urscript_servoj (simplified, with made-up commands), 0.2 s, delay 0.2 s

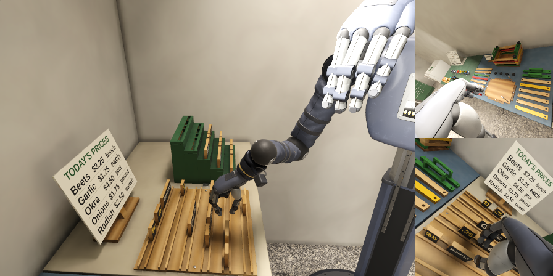R joints -3 22 1 120 -7 -92 51, 440 -369 104, 0 0 -100, 67 -74 0, 22, tips 15 28 125, 24 65 126, 6 65 126, -10 40 66, -21 39 60. L joints 118 7 -81 87 81 -97 79, 505 -68 536, 0 0 -100, -100 0 0, 96, tips 15 12 123, 21 -106 124, 4 -106 125, -13 -107 122, -28 -104 102. Torso joints 803. Base. Camera 900 52 633, -62 -67 -41, -72 69 -3
right: servoj([-0.0587, 0.3783, 0.0128, 2.0875, -0.1281, -1.6128, 0.8970])
right: rq_move(196)
right: set_thumb([0.015, 0.028, 0.125])
right: set_index([0.024, 0.065, 0.126])
right: set_middle([0.006, 0.065, 0.126])
right: set_ring([-0.010, 0.040, 0.066])
right: set_little([-0.021, 0.039, 0.060])
left: servoj([2.0626, 0.1200, -1.4131, 1.5201, 1.4095, -1.7010, 1.3773])
left: rq_move(0)
left: set_thumb([0.015, 0.012, 0.123])
left: set_index([0.021, -0.106, 0.124])
left: set_middle([0.004, -0.106, 0.125])
left: set_ring([-0.013, -0.107, 0.122])
left: set_little([-0.028, -0.104, 0.102])
set_torso([0.803])
set_base([0.000, 0.000, 0.0000])

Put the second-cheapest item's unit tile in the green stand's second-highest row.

right: servoj([-0.0325, 0.3375, -0.0538, 2.0129, -0.1879, -1.5657, 0.9378])
right: set_ring([-0.010, 0.040, 0.065])
